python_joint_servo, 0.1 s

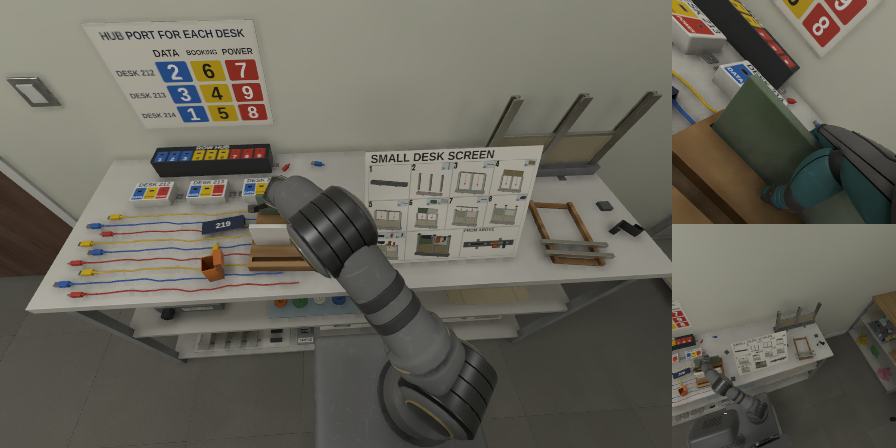R joints -48 45 -20 90 -27 20 64, 547 256 45, 0 0 -100, 100 -5 0, 22, tips 13 22 105, 17 57 106, 4 56 105. Torso joints 581. Base. Camera 13 155 694, 59 -4 -81, -6 -100 0
arm.servo_j([-0.838, 0.785, -0.347, 1.565, -0.477, 0.348, 1.118])
arm.gripper.move(0.022)
arm.move_thumb(0.013, 0.022, 0.105)
arm.move_index(0.017, 0.057, 0.106)
arm.move_middle(0.004, 0.056, 0.105)
torso.move(0.581)
base.move(0.000, 0.000, 0.000)

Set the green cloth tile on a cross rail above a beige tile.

arm.servo_j([-0.839, 0.785, -0.348, 1.565, -0.478, 0.347, 1.119])
arm.gripper.move(0.011)
arm.move_thumb(0.013, 0.029, 0.105)
arm.move_index(0.017, 0.050, 0.106)
arm.move_middle(0.004, 0.051, 0.105)
